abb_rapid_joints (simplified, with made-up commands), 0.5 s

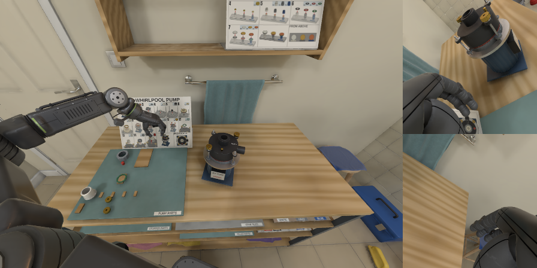R joints 27 106 -3 119 97 -70 29, 419 -384 383, 0 0 -100, 100 0 0, 81, tips 13 -10 103, 18 89 104, 3 90 105, -11 90 102, -24 88 86. L joints 98 79 -99 99 116 -60 -44, 485 349 222, 1 0 -100, -55 83 0, 35, tips 13 -16 105, 20 -63 105, 5 -63 105, -9 -34 56, -18 -33 50. Torso joints 717. Base. Head 18 42. Camera 132 26 614, 71 23 -67, 31 -95 0
T_ROB_R: MoveAbsJ [26.7,105.5,-3.4,119.5,97.0,-70.5,29.2], v10, fine, tool0;
T_ROB_R: g_MoveTo 80.6;
T_ROB_R: Set_thumb [12.5,-10.4,103.3];
T_ROB_R: Set_index [17.8,89.0,104.3];
T_ROB_R: Set_middle [3.3,89.6,105.3];
T_ROB_R: Set_ring [-10.6,89.9,102.2];
T_ROB_R: Set_little [-23.7,87.8,85.8];
T_ROB_L: MoveAbsJ [97.8,79.4,-98.6,99.3,115.5,-59.7,-43.8], v10, fine, tool0;
T_ROB_L: g_MoveTo 34.6;
T_ROB_L: Set_thumb [12.7,-15.9,104.9];
T_ROB_L: Set_index [20.1,-62.9,105.5];
T_ROB_L: Set_middle [5.3,-63.3,105.1];
T_ROB_L: Set_ring [-8.6,-33.5,55.7];
T_ROB_L: Set_little [-17.7,-33.3,49.7];
Set_torso [717.0];
Set_base [0.0,0.0,0.0];
Set_head [17.9,41.9];

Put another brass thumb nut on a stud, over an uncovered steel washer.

T_ROB_R: MoveAbsJ [26.5,105.5,-3.3,119.5,97.0,-70.4,29.2], v10, fine, tool0;
T_ROB_L: MoveAbsJ [92.0,98.9,-100.1,102.6,121.8,-63.8,-67.2], v300, fine, tool0;
T_ROB_L: g_MoveTo 34.3;
T_ROB_L: Set_thumb [12.6,-16.1,104.9];
T_ROB_L: Set_index [20.1,-63.0,105.5];
T_ROB_L: Set_middle [5.3,-63.4,105.1];
T_ROB_L: Set_ring [-8.7,-34.3,54.9];
T_ROB_L: Set_little [-18.2,-33.3,49.0];
